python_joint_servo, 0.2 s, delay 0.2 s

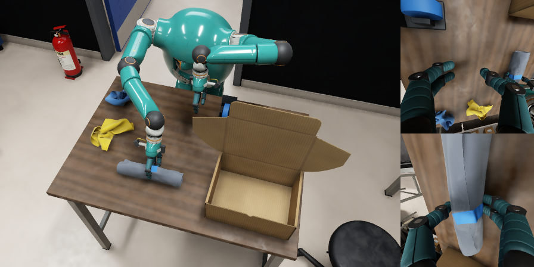R joints 128 25 -92 45 -91 70 50, 736 4 36, 42 -1 -91, -91 -1 -42, 49, tips 0 -34 145, 12 33 147, -12 33 147. L joints 150 70 -90 117 -69 86 76, 455 124 168, 21 1 -98, 98 -1 21, 47, tips 0 33 145, 12 -31 147, -12 -32 147. Torso joints 352. Base. Camera 1329 351 1184, -58 -14 -80, -25 97 1
right.servo_j([2.238, 0.443, -1.598, 0.794, -1.594, 1.215, 0.872])
right.gripper.move(0.049)
right.move_thumb(0.000, -0.034, 0.145)
right.move_index(0.012, 0.033, 0.147)
right.move_middle(-0.012, 0.033, 0.147)
left.servo_j([2.618, 1.224, -1.575, 2.037, -1.204, 1.504, 1.324])
left.gripper.move(0.047)
left.move_thumb(0.000, 0.033, 0.145)
left.move_index(0.012, -0.031, 0.147)
left.move_middle(-0.012, -0.032, 0.147)
torso.move(0.352)
base.move(0.000, 0.000, 0.000)

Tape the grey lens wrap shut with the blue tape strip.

right.servo_j([2.235, 0.440, -1.599, 0.789, -1.594, 1.213, 0.870])
right.gripper.move(0.035)
right.move_thumb(0.000, -0.015, 0.140)
right.move_index(0.012, 0.017, 0.143)
right.move_middle(-0.012, 0.016, 0.143)
left.move_thumb(0.000, 0.033, 0.146)
left.move_middle(-0.012, -0.031, 0.147)
